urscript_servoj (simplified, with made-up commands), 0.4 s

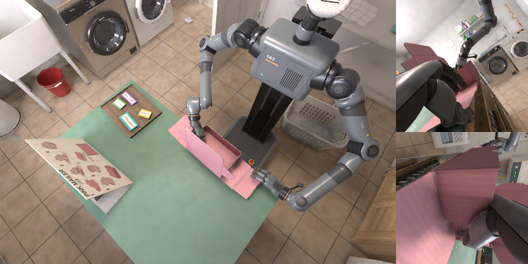R joints -9 50 -27 119 48 -27 -72, 503 -205 23, 72 -5 -69, 8 100 1, 0, tips 14 38 122, 24 51 125, 6 53 124, -13 53 120. L joints 16 56 -34 84 140 -71 -101, 437 180 29, -5 -64 -76, 0 76 -64, 46, tips 17 -15 123, 26 -78 125, 6 -78 124, -15 -78 121. Torso joints 757. Base. Camera 834 98 1124, -33 -26 -91, -61 79 -1
right: servoj([-0.1598, 0.8722, -0.4790, 2.0721, 0.8304, -0.4679, -1.2531])
right: rq_move(255)
right: set_thumb([0.014, 0.038, 0.122])
right: set_index([0.024, 0.051, 0.125])
right: set_middle([0.006, 0.053, 0.124])
right: set_ring([-0.013, 0.053, 0.120])
left: servoj([0.2836, 0.9706, -0.5969, 1.4673, 2.4366, -1.2478, -1.7613])
left: rq_move(132)
left: set_thumb([0.017, -0.015, 0.123])
left: set_index([0.026, -0.078, 0.125])
left: set_middle([0.006, -0.078, 0.124])
left: set_ring([-0.015, -0.078, 0.121])
set_torso([0.757])
set_base([0.000, 0.000, 0.0000])

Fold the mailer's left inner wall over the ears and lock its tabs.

right: servoj([-0.1660, 0.8627, -0.4930, 2.0473, 0.8244, -0.4342, -1.2814])
right: set_thumb([0.021, 0.066, 0.110])
right: set_index([0.022, 0.034, 0.117])
right: set_middle([0.006, 0.046, 0.121])
right: set_ring([-0.013, 0.051, 0.120])
left: servoj([0.3382, 1.1925, -0.6136, 1.8722, 2.3739, -1.0037, -1.4621])
left: set_thumb([0.016, -0.015, 0.123])
left: set_index([0.027, -0.078, 0.125])
set_torso([0.756])
set_base([0.000, 0.000, -0.0004])
